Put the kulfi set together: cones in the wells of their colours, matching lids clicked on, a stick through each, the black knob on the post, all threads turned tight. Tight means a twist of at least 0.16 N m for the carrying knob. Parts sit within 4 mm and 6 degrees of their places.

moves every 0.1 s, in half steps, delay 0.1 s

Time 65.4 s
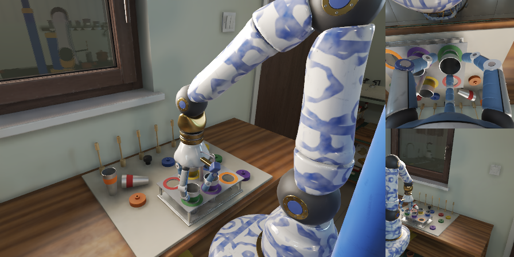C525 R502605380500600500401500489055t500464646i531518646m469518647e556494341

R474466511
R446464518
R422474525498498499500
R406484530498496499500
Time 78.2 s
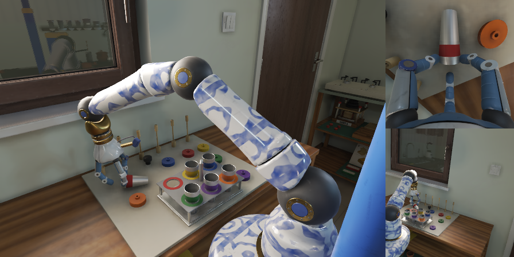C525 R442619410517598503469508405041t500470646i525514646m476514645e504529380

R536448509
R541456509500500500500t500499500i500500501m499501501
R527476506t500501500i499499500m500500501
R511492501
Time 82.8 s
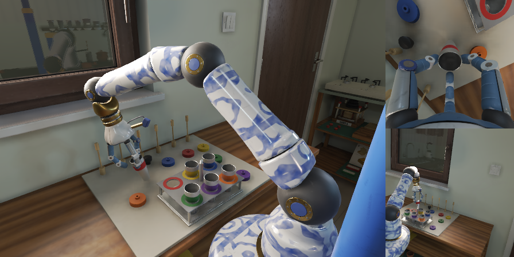C525 R454606414527596505469514406042t500470646i526516647m477514646e509523379

R500496500
hold
hold
hold
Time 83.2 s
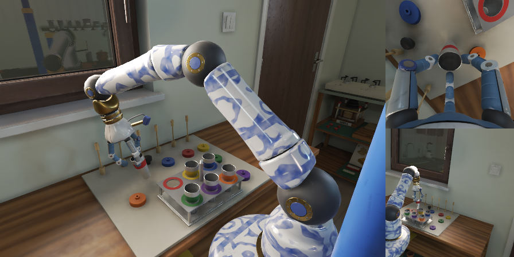C525 R454605414527596505469514406042t500470646i526516647m477514646e509523379

R500488500t500503500i498495499m501499500
R504474497
R519456490t500504499i497495499
R536444481499500502500
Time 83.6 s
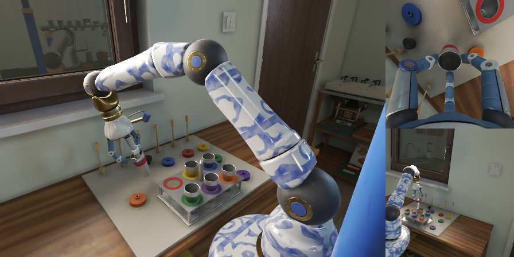C525 R455600413527596505469514406042t500470647i527515647m478513646e511520378

R552446472498504512500
R565456465496506523500t500503499
R581464458495508529500
R585472453495508529500
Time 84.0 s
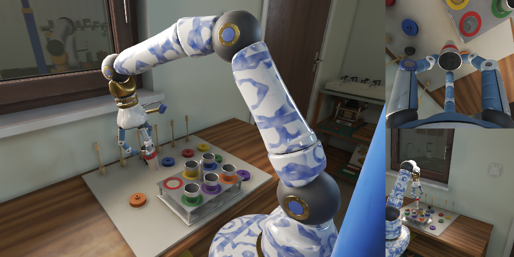C525 R469590406512599503464507407042t500470647i527515647m478513646e530504368

R581478458495506525500
R568486464496504520500
R546506475496502511500
R526522487
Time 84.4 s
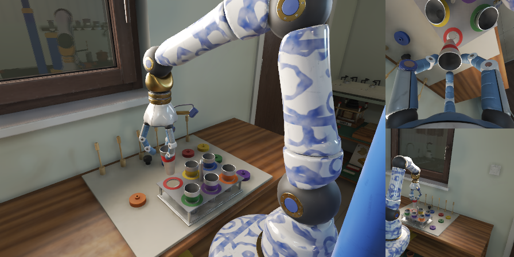C525 R483588398496600500460499408042t500470647i527515647m478513646e547496353

R509526496
R503518499
hold
R500504500
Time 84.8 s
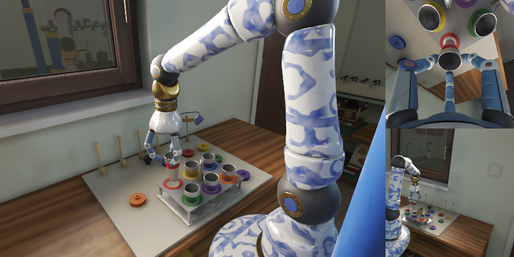C525 R484592397497600500460498408042t500470647i527515647m478513646e547496354

hold
hold
hold
R500508500501500503500
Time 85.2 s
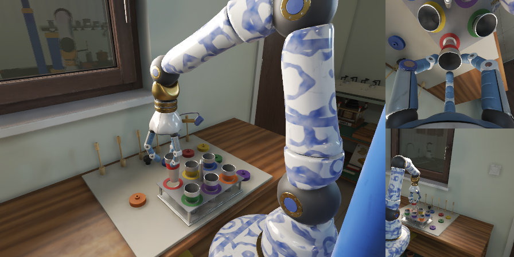C525 R484592397497600500460498408042t500470647i527515647m478513646e546496354

R500522500501500507500
R500538500501502507500
R500550500499502506500
R498550499
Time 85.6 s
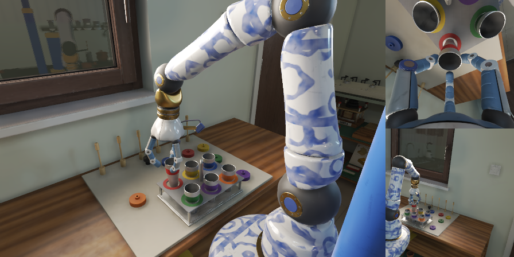C525 R484600397492600499460496409042t500470647i527515647m478513646e546497356

R500540500
R500528500
R500518500t500502499i497497499
R501510498t500501500i499499500
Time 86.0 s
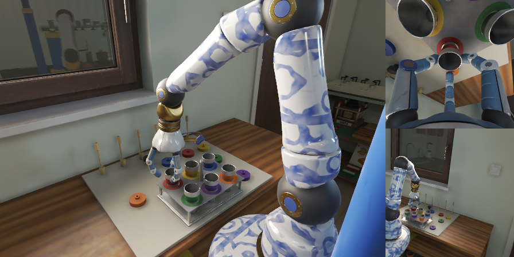C525 R484607397492600499460496409042t500470647i527515647m478513646e544498359

R500504500t500499500i501500500
R500502500i501501500m499501500
Rt500498500i502501500m498501500
Rt500497500i503501500m497502500
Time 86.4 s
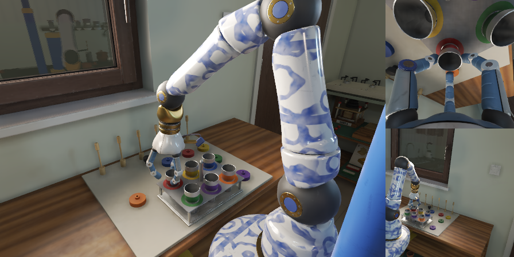C525 R484608397492600499460496409044t500468647i528516647m477513646e543498359

Rt500494500i505503500m493504500
Rt500492500i507504500m489506501
Rm490506501
hold
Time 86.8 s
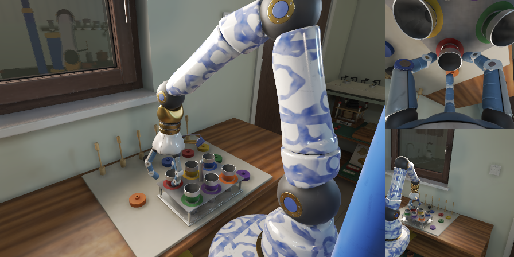C525 R484608397492600499460496409061t500460647i534520647m468518646e543498359

hold
R500490500
R498478499t500501500i499500500m501500500
R484466496t500504499i494497499m505497499
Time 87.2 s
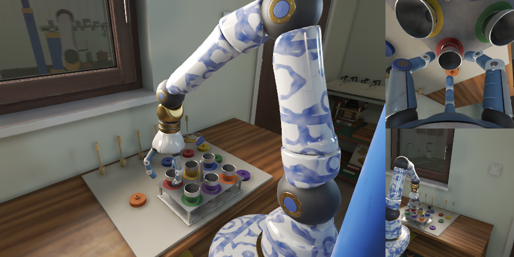C525 R483605397492600500460496409065t500459647i536520647m465520647e544498358

R467464493501502498500t500502500i498499500m501499500
R450482491500514496500
R438506488499526493500
R428524485499530490500
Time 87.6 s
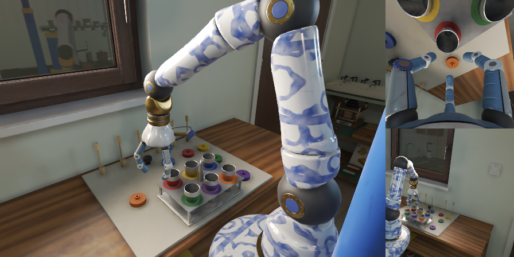C525 R474602395495600500451498413060t500461647i533519647m467519646e539499360

R426536484499528490500
R439546487500520496500
R456552492501512498500
R480550496
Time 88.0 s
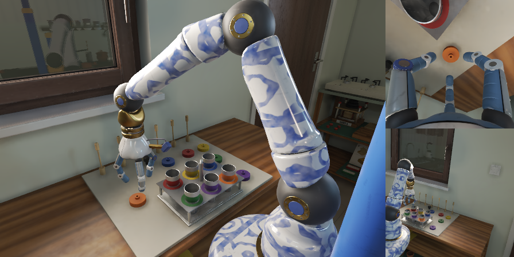C525 R461611392501600500438500422061t500461647i533519647m466519646e526506367

R494544499
R500530500
R502518501
R502508501
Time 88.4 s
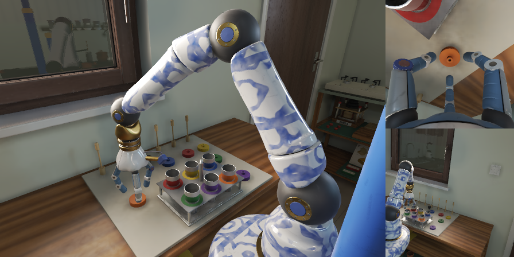C525 R460619392500600500437500422061t500461647i533519647m466519646e522508369

R500502500
hold
R500500500
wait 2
R501506498
R501514498t500503500i497498500m502499500
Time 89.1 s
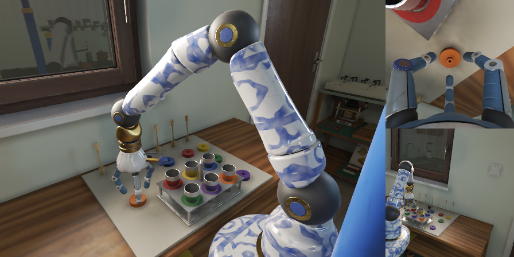C525 R460619392500600500437500422061t500461647i533519647m466519646e522509370

R500522500t500508500i495497500m507496500
R500524500t500505500m509495500
R500520500t500505500i495497500m504498500
R501512498t500504500i495497500m504498500
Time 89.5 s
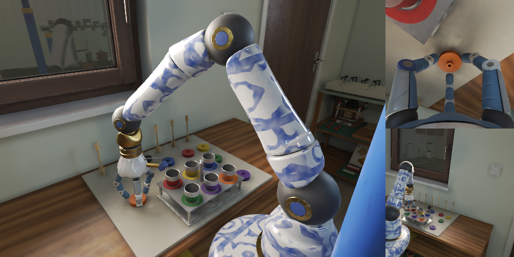C525 R460624392500600500437500422048t500468647i528516647m473515647e520510371

R500506500t500509497i489494496m509495496
Rt500520492i476486488m524486488
Rt500528487i467481480m533481480
Rt500525489i469482482m531482482
R500498500i470482483m530483483
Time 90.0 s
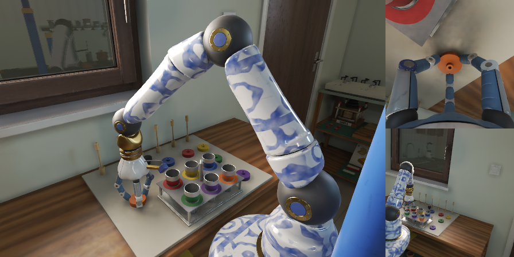C525 R460625392500600500438500422042t500471646i526515646m475515645e520511371

R500488500t500524490i471483484m529483484
R502474501t500523490m528483484
R504448500i472483484
R511424501t500517492i478487488m522488488
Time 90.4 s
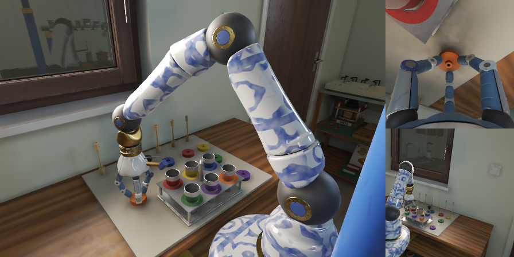C525 R460619392500600500438500422034t500474645i522513645m478512645e523508369

R520408504t500513494i483490491m517491491
R533402507t500511496i486491493m514493493
R549408511498502499500t500509497i488493495m512494495
R561422513498504499500t500508497i489493495m511495495
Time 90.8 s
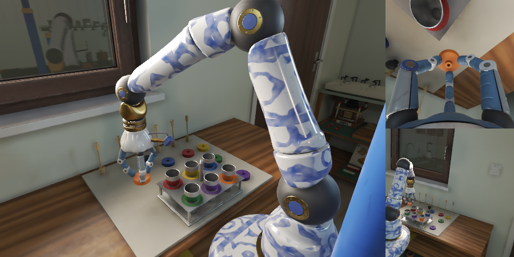C525 R467599394500600500437500422034t500474645i522513645m478512645e534501362

R563442514496516495500t500507497i491494496m509495496
R563460514494528490500t500505498i492495497m508496497
R570474518495534488500t500504498i493496497m507497497
R581482519495536488500i494496498m506497498
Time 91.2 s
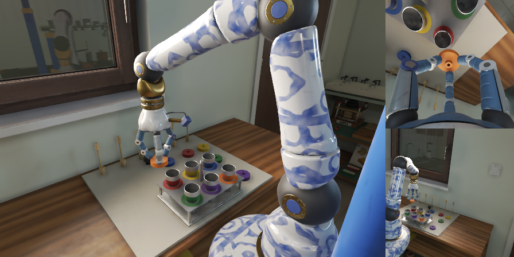C525 R481589397504600497425501434034t500474645i522513645m479512645e543497356

R591488521494536490500t500504499i494497498
R599494523494534490500
R602500522494534490500
R598502522495534488500
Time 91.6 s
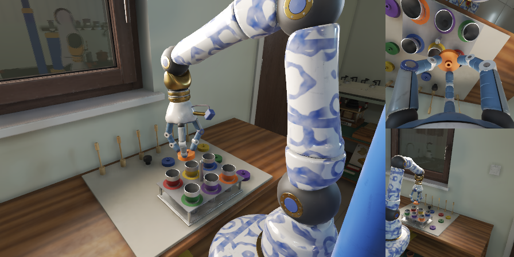C525 R502587401509599491410504456034t500474645i522513645m479512645e550496352

R589504522495534488500t500503499i496498498m504498498
R581504519495534488500t500502499i497498499m503499499
R579508519496524491500t500501499i498499499m502500499
R574514518498514495500m501500500
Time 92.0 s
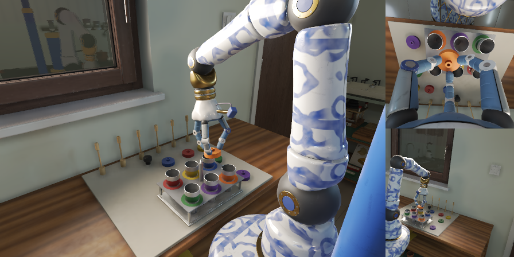C525 R521588405513598485403509477034t500474645i522513645m479512645e553495351

R552528513
R525540505t500503499i496497498m504498498
R508536502t500504499i494496498m506497498
R502522501t500505498i493496497m507496497
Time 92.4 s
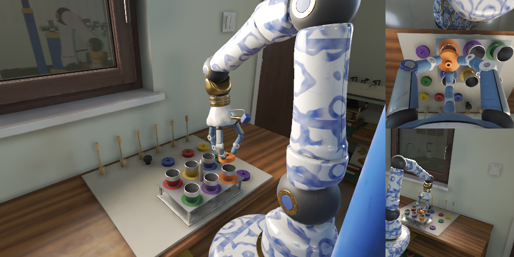C525 R528595407514598484403510480034t500474645i522513645m478512645e553495353

R500510500500500500500
hold
R500500500t500505499i494496498
Ri494496497
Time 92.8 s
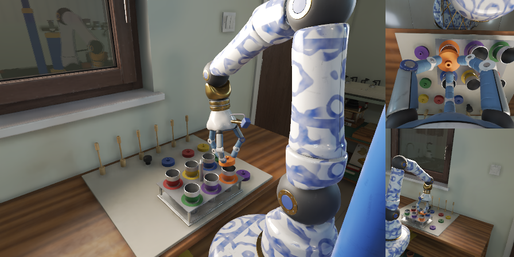C525 R528597407514598484403510480034t500474645i522513645m478512645e553496353

Ri493496497
Ri494497497m506497497
R500500500t500503498i496498498m505498498
Rt500502499i497498499m503499499
Rt500501499i498499499m502499499
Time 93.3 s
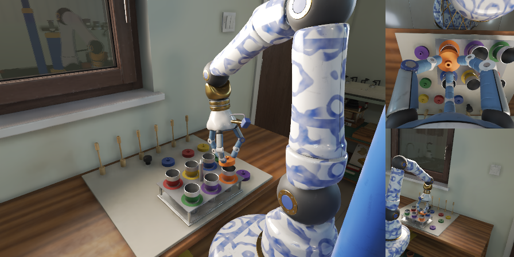C525 R528597407514598484403510480034t500474645i522513645m478512645e553496353

R501502498499500497500t500503499i496497498m505498498
R502506496500500496500t500505499i494497498m506497498
R502510496500500496500t500505498i493496497m507496497
R503514495500500496500
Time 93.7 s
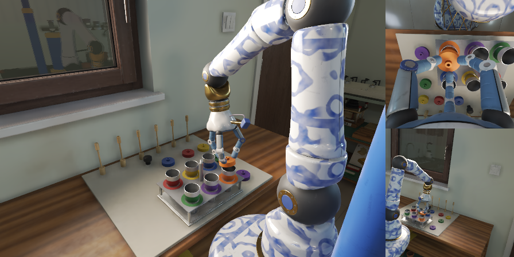C525 R528598406516598484403512480034t500474645i522513645m478512645e552496354

R505510491t500505498
R509506489t500504499i494496498m506497498
R508504490502500501500t500505499
R506504494504500505500m507497497
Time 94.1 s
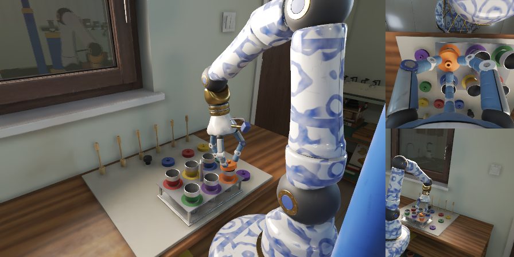C525 R530600404517597485403514480034t500474645i522513645m478512645e553496353

R505504496512500511500m506497498
R504504497520500518500t500503498i496498498m504498498
R501504498520500518500t500501499i498499499m502499499
R500504500516500513500t500500499i500500499m501500500
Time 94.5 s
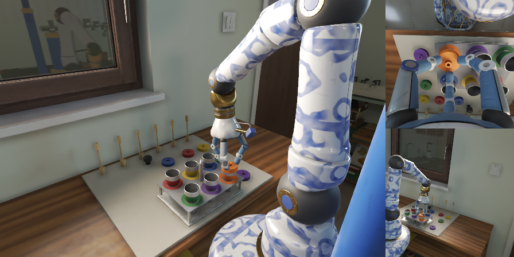C525 R530601404508600495402507481034t500474645i522513645m478512645e557494345

Rt500501500i498499499m502499499
R500500500504500502500t500504499i495497498m505497498
Rt500507498i492495497m509495496
hold
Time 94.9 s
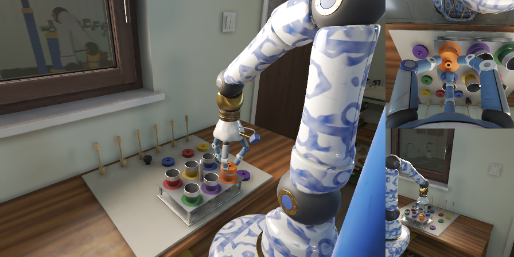C525 R530602404503600500402503481034t500474645i522513645m478512645e558494342

Rt500506498m508496497
R500504500t500505498i493496497m507496497
R500508500i494496498m506497498
R500512500t500504499i495497498
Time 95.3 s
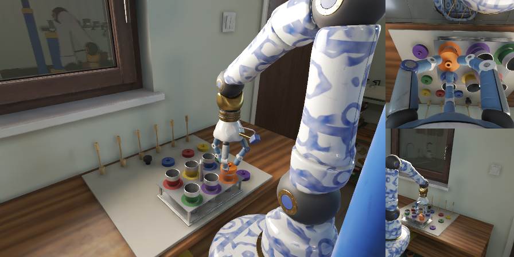C525 R530602404503600500402503481034t500474645i522513645m478512645e558494342

R500514500m505497498
R500518500i494497498m506497498
R500522500t500505498i493496498m507497497
Rt500507497i491495497m509496497
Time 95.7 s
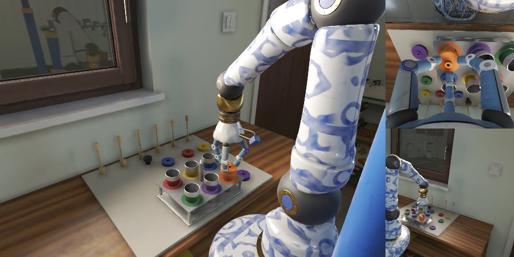C525 R530603404503600501402503481035t500473645i522512644m478512644e557494343

Rt500509497i488494496m511494496
R502510501t500513495i484491493m516492493
R503502499t500515494i482490492m517491492
R502500501t500508497i489494496m511495496
R500498500t500497500i502501501m498502501
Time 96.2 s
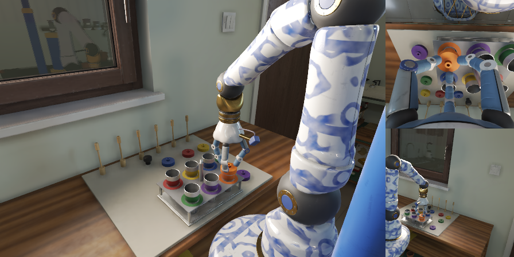C525 R530603404503600500402503481034t500474645i522512644m478512644e558495343

R500498500t500488501i511507502m489507502
Rt500487502i513508503m487508503
Ri511507502m489507502
Ri505503501m495503501
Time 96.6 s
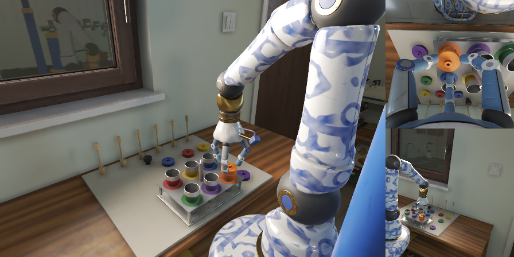C525 R530602404503600500402503481057t500463646i531518646m469518646e558494343

R500498500t500499500
R500486500
R503472504
R513462514499496502500
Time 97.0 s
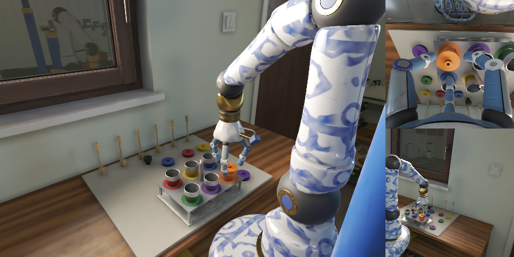C525 R530600404503600500402504481062t500461647i534520647m466519647e558494341

R526460528499492502500
R536482543499480502500
R543512551499468502500
R548536558499462502500
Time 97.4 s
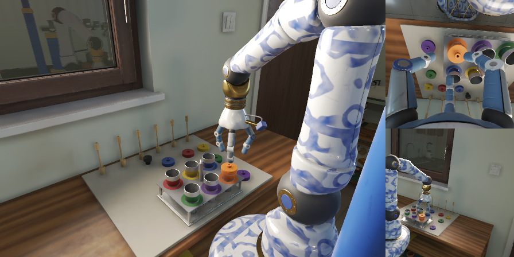C525 R536595411502600500405502470062t500461647i534520647m466519647e558494344

R549548559501464503500
R542562548501474503500
R531572535502484501500
R517570519
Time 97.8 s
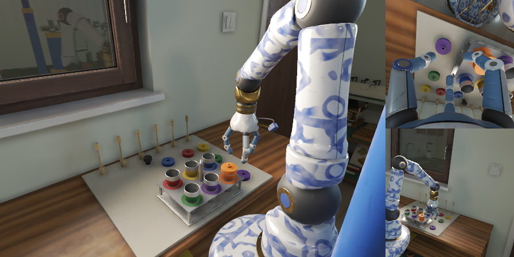C525 R546606422500600499414499449062t500461647i534520647m466519647e555496359

R505562507
R500544500
R499526497
R498512499
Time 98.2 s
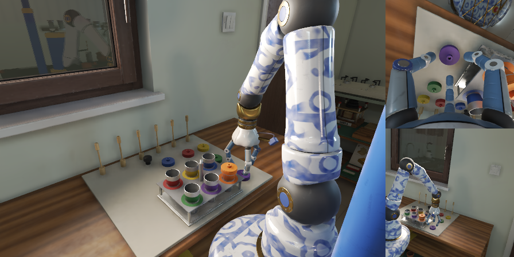C525 R547618424500600500415500448062t500461647i534520647m466519647e553498366

hold
hold
R501500498
hold
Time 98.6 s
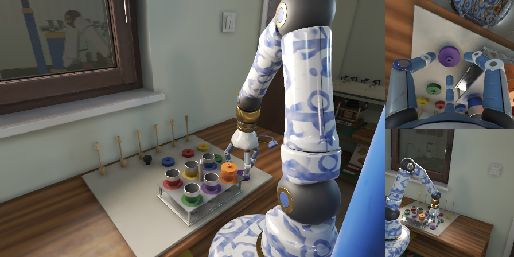C525 R547619424500600500415500448062t500461647i534520647m466519647e553499366

hold
hold
R503506499
R505512498t500503500i497498500m503498500
R505520498t500508500i492496500m508496500
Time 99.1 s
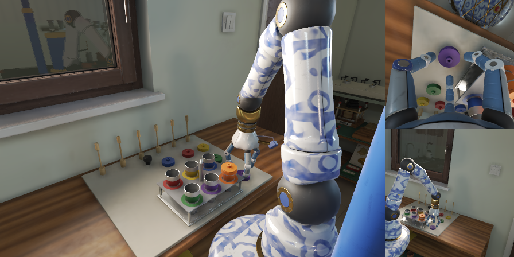C525 R547620423500600500415500448062t500461647i534520647m466519647e553499367

R504524497t500503499i496498499m504498499
R503520499t500513497i484491495m516491495
R500512500t500503500i497498500m503498500
R500506500t500499501i500500501m500500501
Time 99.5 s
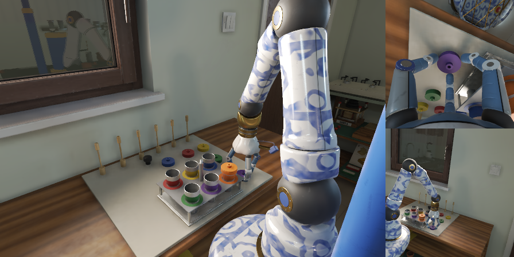C525 R548624423500600500415500448046t500468646i526516645m474515645e552500370

Rt500511497i486492495m513492495
Rt500523491i472483485m527484485
Rt500529486i465479477m534480478
R500498500i466479478m533481479
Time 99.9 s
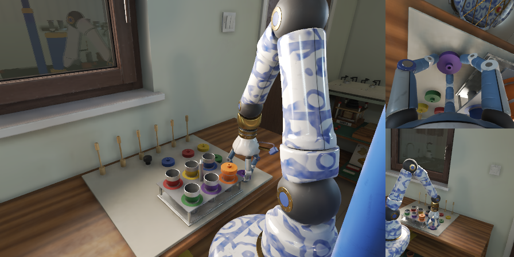C525 R548625423500600500415500448044t500468646i525516646m476514645e552500370

R500486500i467479479m531482481
R500470500i468478479
R496442498
R494416494
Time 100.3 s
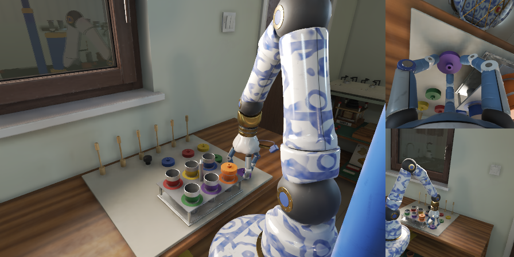C525 R548620423500600500415500448043t500469645i525517645m476515645e554498365

R489400487
R480398482
R469408474498494499500
R464424466497486496500i468477479
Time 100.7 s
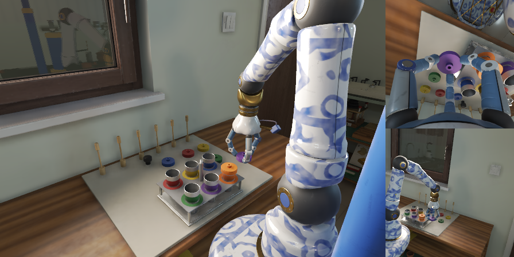C525 R545599420500600501415501448043t500469645i525516645m476515645e557495349

R460446464497474494500
R460464464497466489500
R453478460497464489500
R448486453497464489500i469476479
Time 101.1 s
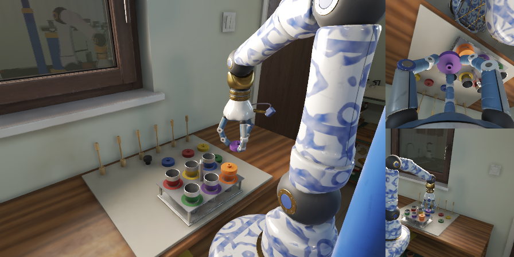C525 R536589412506600500427505432043t500469645i525516645m476515645e559494341

R444494448497462489500
R442498447497462489500
R445502451497462489500
R449504456499464490500
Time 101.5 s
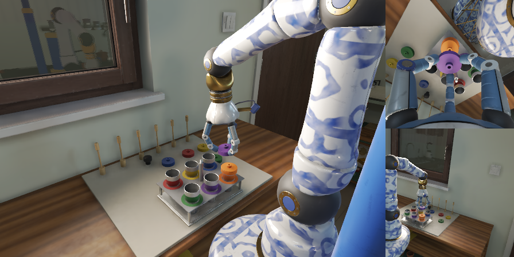C525 R524587401515599502450509414043t500468645i526515645m477514645e559494339

R451506457498470492500
R454512459497478494500
R466528470497488496500
R480540482
